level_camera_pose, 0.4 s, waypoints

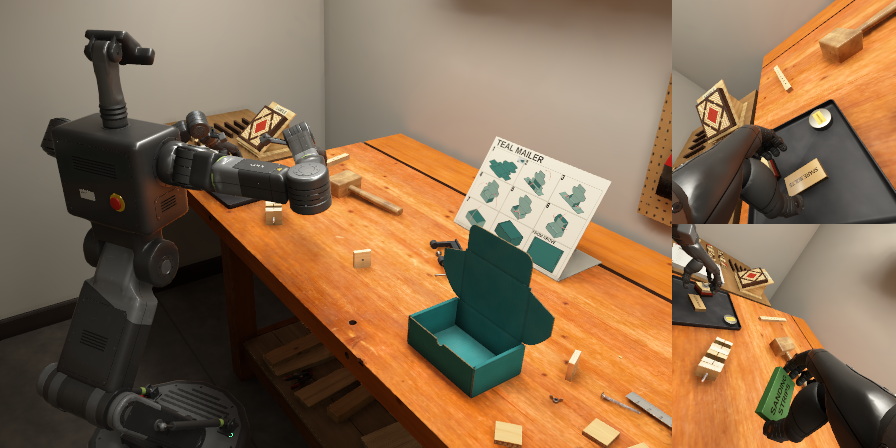R -85 733 1694, 3 99 17, 21 -17 96, 70, tips 15 5 125, 21 89 126, 4 90 125, -12 85 122, -27 87 109. L -371 853 2022, 0 100 0, -66 0 -75, 66, tips 15 -6 125, 21 -87 125, 4 -87 125, -12 -88 121, -27 -88 109. Base. Camera 934, 0 46 89, 100 0 0
R479683673503599517521483596070t500500500i500500500m500500500r500500500l500500500 L407713755500600500434500425066t500500500i500500500m500500500r500500500l500500500 B500500500

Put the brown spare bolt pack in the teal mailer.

R479683674503599517521483596056t500512500i500491500m500497499r500501500 L407724755500600500434500425055t500494500i500508500m500507500r500507500l500502500
